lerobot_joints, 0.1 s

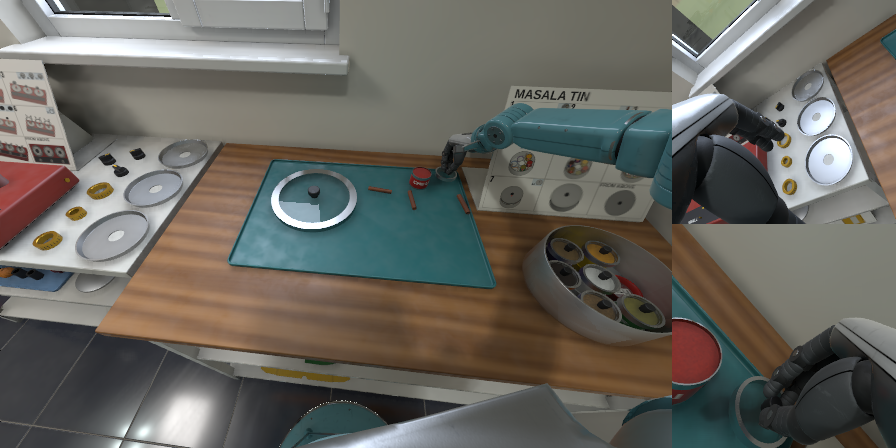R joints 103 51 -118 63 83 -31 31, 669 -453 51, 4 -1 -100, 99 -14 5, 6, tips 15 38 125, 24 60 126, 6 58 126. L joints 35 105 18 112 105 -89 26, 387 415 398, 0 0 -100, -100 0 0, 96, tips 15 12 123, 21 -106 124, 4 -106 125. Torso joints 246. Base. Head -11 50. Camera 169 -15 495, 62 -13 -77, -20 -98 0
{"right_j1.pos": 103.3, "right_j2.pos": 51.4, "right_j3.pos": -118.4, "right_j4.pos": 63.0, "right_j5.pos": 83.0, "right_j6.pos": -31.2, "right_j7.pos": 31.1, "right_grip.pos": 7, "right_thumb_x.pos": 15.5, "right_thumb_y.pos": 37.5, "right_thumb_z.pos": 124.6, "right_index_x.pos": 23.9, "right_index_y.pos": 59.5, "right_index_z.pos": 125.8, "right_middle_x.pos": 6.0, "right_middle_y.pos": 58.4, "right_middle_z.pos": 126.2, "left_j1.pos": 34.5, "left_j2.pos": 105.2, "left_j3.pos": 18.0, "left_j4.pos": 112.4, "left_j5.pos": 105.5, "left_j6.pos": -88.6, "left_j7.pos": 26.2, "left_grip.pos": 100, "left_thumb_x.pos": 15.1, "left_thumb_y.pos": 12.0, "left_thumb_z.pos": 123.1, "left_index_x.pos": 21.2, "left_index_y.pos": -105.6, "left_index_z.pos": 124.2, "left_middle_x.pos": 4.1, "left_middle_y.pos": -106.2, "left_middle_z.pos": 125.3, "t1.pos": 245.6, "forward.pos": 0.0, "left.pos": 0.0, "turn_left.pos": 0.0, "pan.pos": -11.4, "tilt.pos": 50.5}

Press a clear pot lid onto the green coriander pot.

{"right_j1.pos": 108.0, "right_j2.pos": 52.5, "right_j3.pos": -118.8, "right_j4.pos": 65.7, "right_j5.pos": 86.6, "right_j6.pos": -34.0, "right_j7.pos": 26.1, "right_grip.pos": 0, "right_thumb_x.pos": 16.2, "right_thumb_y.pos": 47.1, "right_thumb_z.pos": 121.7, "right_index_x.pos": 22.9, "right_index_y.pos": 54.3, "right_index_z.pos": 123.6, "right_middle_x.pos": 6.1, "right_middle_y.pos": 52.3, "right_middle_z.pos": 122.8, "left_j1.pos": 34.5, "left_j2.pos": 105.2, "left_j3.pos": 18.1, "left_j4.pos": 112.3, "left_j5.pos": 105.5, "left_j6.pos": -88.6, "left_j7.pos": 26.2, "left_grip.pos": 100, "left_thumb_x.pos": 15.1, "left_thumb_y.pos": 11.9, "left_thumb_z.pos": 123.1, "left_index_x.pos": 21.2, "left_index_y.pos": -105.6, "left_index_z.pos": 124.2, "left_middle_x.pos": 4.0, "left_middle_y.pos": -106.2, "left_middle_z.pos": 125.3, "t1.pos": 245.2, "forward.pos": -0.1, "left.pos": -0.2, "turn_left.pos": 0.0, "pan.pos": -11.4, "tilt.pos": 50.5}
